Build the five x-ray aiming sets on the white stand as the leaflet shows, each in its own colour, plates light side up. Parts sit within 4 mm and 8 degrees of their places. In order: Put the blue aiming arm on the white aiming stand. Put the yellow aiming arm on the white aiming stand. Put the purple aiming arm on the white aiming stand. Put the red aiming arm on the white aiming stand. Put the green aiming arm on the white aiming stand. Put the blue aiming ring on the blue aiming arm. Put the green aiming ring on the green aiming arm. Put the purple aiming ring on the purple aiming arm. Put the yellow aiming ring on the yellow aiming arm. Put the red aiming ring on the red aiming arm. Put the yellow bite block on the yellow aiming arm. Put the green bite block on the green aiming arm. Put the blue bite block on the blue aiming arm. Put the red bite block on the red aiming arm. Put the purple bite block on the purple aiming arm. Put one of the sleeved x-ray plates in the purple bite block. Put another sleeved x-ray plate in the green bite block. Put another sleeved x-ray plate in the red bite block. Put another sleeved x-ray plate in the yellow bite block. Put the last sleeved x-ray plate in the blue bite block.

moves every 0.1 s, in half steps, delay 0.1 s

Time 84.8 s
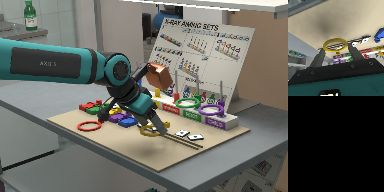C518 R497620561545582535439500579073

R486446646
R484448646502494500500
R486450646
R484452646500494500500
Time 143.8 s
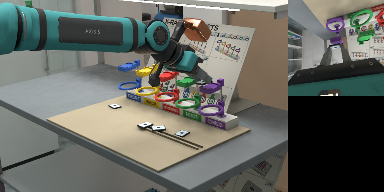C518 R537597576564563544438508578030

hold
hold
R500498500
hold
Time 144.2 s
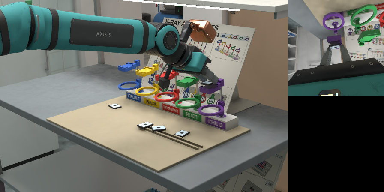C518 R539598578563562547435509576030

hold
R498500500
R498502500498498500500
R498504500
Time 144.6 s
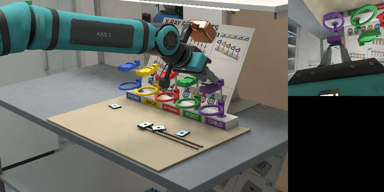C518 R539598578562563547435509575030

R498504500
R498502504
R498500508502500502500
R498502508508500502500
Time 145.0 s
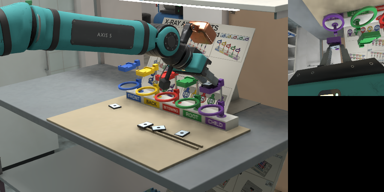C518 R539599579562563547434509575030

R500504504514500502500
R498506496518500502500
R498506490518500502500
R498504490
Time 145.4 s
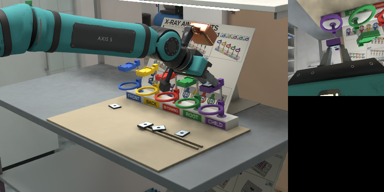C518 R539600579561560552434502575030

R500502492508500500500
R500500496
hold
hold
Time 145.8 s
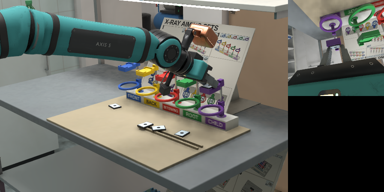C518 R539600578561558554434500575030

hold
R498498500500500500517
hold
hold
hold
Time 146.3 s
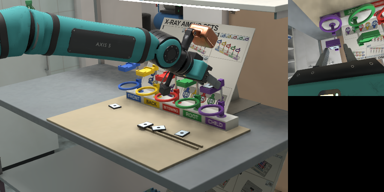C518 R539600579561558554434500575047

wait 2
R482488478496496502500
R461482459492494506500
R439490441490490508500
R423510437488488510497
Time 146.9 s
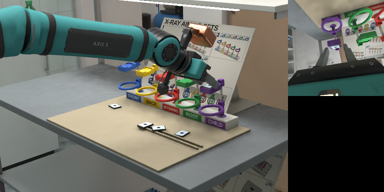C518 R533599573558561553432501573047

R423550455486484512500
R428584475484482514500
R440612499484482516500
R450622513484482516500
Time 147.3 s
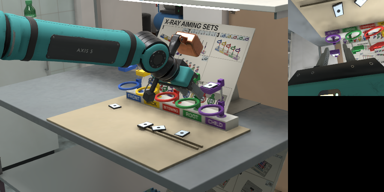C518 R523612569548570553425501567044

R460610521486484514500
R470588518490488510500
R480556512494492508497
R490528506496496504497
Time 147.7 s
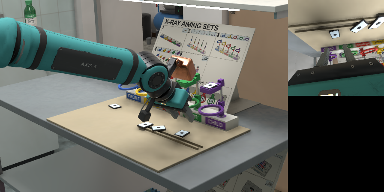C518 R518626572541575552421500562041

hold
hold
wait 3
R498512498
R498526498
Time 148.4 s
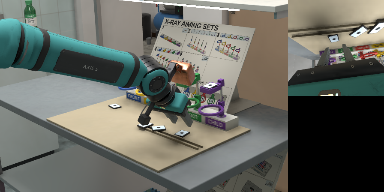C518 R518627572540576552421500561041

R498538498
R500538498
R500526498
R500514498
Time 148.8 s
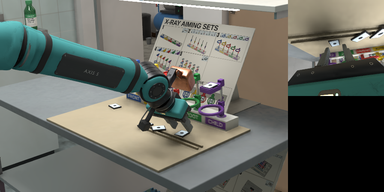C518 R518633572540576552421500561041

hold
R498500498500500500481
hold
hold
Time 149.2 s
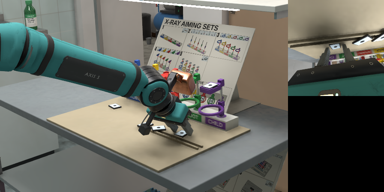C518 R518634572540576552421500561030

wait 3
R498484500500500500490
R498466500
R492428504502504500500
R486392508504508500500
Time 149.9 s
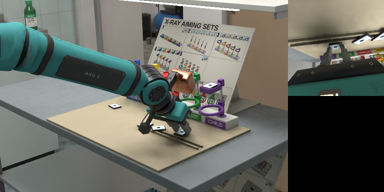C518 R518631572540576552421500561030

R482364516506512502500
R482354526508514502500
R495358544508516504500
R507372564508518504500
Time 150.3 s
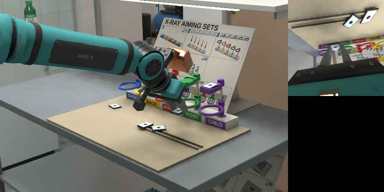C518 R516611575543575551425497566030

R523402584506518504500
R536438595506516504500
R539478591506514504500
R535502577504510504500
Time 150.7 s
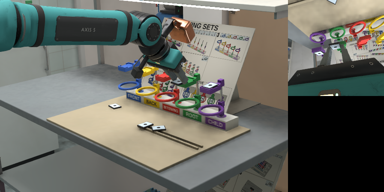C518 R521596590546574549432493573030

R523510548
R510506524502502502500
hold
hold
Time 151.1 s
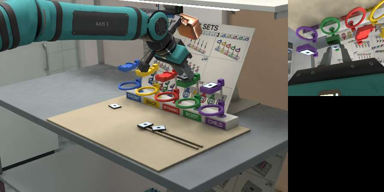C518 R524598596546574549434491575030

R500498498
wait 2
R498500498
R498502498
hold
